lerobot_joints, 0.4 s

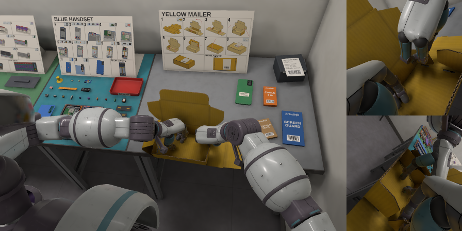R joints 40 60 -37 115 81 -50 -72, 594 -235 44, 45 4 -89, -7 100 1, 0, tips 19 48 152, 30 65 155, 6 67 153. L joints 68 28 -79 116 20 -75 59, 562 -105 23, 2 -2 -100, -90 44 -2, 22, tips 20 -37 152, 30 -80 154, 6 -79 154. Torso joints 496. Base. Camera 22 -358 986, 55 25 -79, 29 -95 -10
{"right_j1.pos": 40.3, "right_j2.pos": 60.3, "right_j3.pos": -37.0, "right_j4.pos": 115.0, "right_j5.pos": 81.1, "right_j6.pos": -49.6, "right_j7.pos": -71.9, "right_grip.pos": 0, "right_thumb_x.pos": 19.0, "right_thumb_y.pos": 47.8, "right_thumb_z.pos": 152.3, "right_index_x.pos": 29.6, "right_index_y.pos": 65.3, "right_index_z.pos": 154.8, "right_middle_x.pos": 5.7, "right_middle_y.pos": 67.3, "right_middle_z.pos": 153.2, "left_j1.pos": 68.0, "left_j2.pos": 27.6, "left_j3.pos": -78.7, "left_j4.pos": 116.4, "left_j5.pos": 20.2, "left_j6.pos": -75.5, "left_j7.pos": 58.5, "left_grip.pos": 18, "left_thumb_x.pos": 20.4, "left_thumb_y.pos": -37.3, "left_thumb_z.pos": 151.9, "left_index_x.pos": 30.2, "left_index_y.pos": -80.3, "left_index_z.pos": 154.2, "left_middle_x.pos": 6.2, "left_middle_y.pos": -78.9, "left_middle_z.pos": 154.1, "t1.pos": 496.1, "forward.pos": 0.0, "left.pos": 0.0, "turn_left.pos": 0.0}

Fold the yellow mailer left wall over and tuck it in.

{"right_j1.pos": 40.4, "right_j2.pos": 60.3, "right_j3.pos": -37.0, "right_j4.pos": 115.0, "right_j5.pos": 81.4, "right_j6.pos": -49.9, "right_j7.pos": -71.9, "right_grip.pos": 0, "right_thumb_x.pos": 26.2, "right_thumb_y.pos": 74.3, "right_thumb_z.pos": 141.9, "right_index_x.pos": 28.5, "right_index_y.pos": 45.8, "right_index_z.pos": 146.3, "right_middle_x.pos": 6.7, "right_middle_y.pos": 60.8, "right_middle_z.pos": 151.2, "left_j1.pos": 68.3, "left_j2.pos": 28.1, "left_j3.pos": -78.6, "left_j4.pos": 117.7, "left_j5.pos": 19.5, "left_j6.pos": -75.8, "left_j7.pos": 58.6, "left_grip.pos": 15, "left_thumb_x.pos": 21.6, "left_thumb_y.pos": -39.0, "left_thumb_z.pos": 151.9, "left_index_x.pos": 29.7, "left_index_y.pos": -78.3, "left_index_z.pos": 153.9, "left_middle_x.pos": 6.3, "left_middle_y.pos": -80.2, "left_middle_z.pos": 153.8, "t1.pos": 495.2, "forward.pos": -0.2, "left.pos": 0.1, "turn_left.pos": 0.0}
